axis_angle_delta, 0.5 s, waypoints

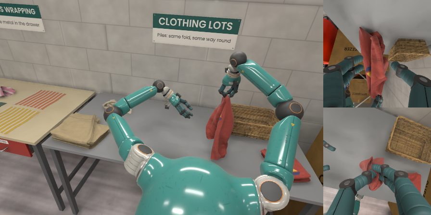R 579 -63 367, 34 2 -94, 43 -89 14, 0, tips 0 -7 144, 12 -3 143, -12 5 147. L 544 117 238, 8 -81 -58, 100 10 0, 60, tips 0 39 145, 12 -38 147, -12 -38 147. Base. Camera -399 9 828, 82 24 -52, 31 -95 4

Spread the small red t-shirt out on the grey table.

right position: 0.0 0.0 1.5; rotation: -0.38 -0.13 0.92 13.2; thumb: 0.0 2.3 -1.4; index: 0.0 -1.3 -0.8; middle: 0.0 -2.2 -1.2
left position: -0.2 -0.7 0.7; rotation: -1.00 -0.05 0.00 3.7; gripper: 6.0; thumb: 0.0 0.0 0.0; index: 0.0 0.0 0.0; middle: 0.0 0.0 0.0
base: 0.0 0.1 0.0
